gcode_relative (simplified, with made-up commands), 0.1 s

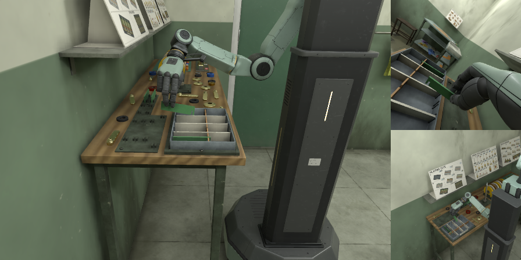R -161 558 97, -25 13 -96, -95 17 27, 0, tips 20 48 148, 30 66 150, 8 65 149, -13 52 67. Base. Camera -1053 483 407, 90 -2 -43, -1 -100 2

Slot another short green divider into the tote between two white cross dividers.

G91 G1 X-16.5 Y-11.1 Z-4.2 A-0.9 B-2.3 C2.6 S0.1
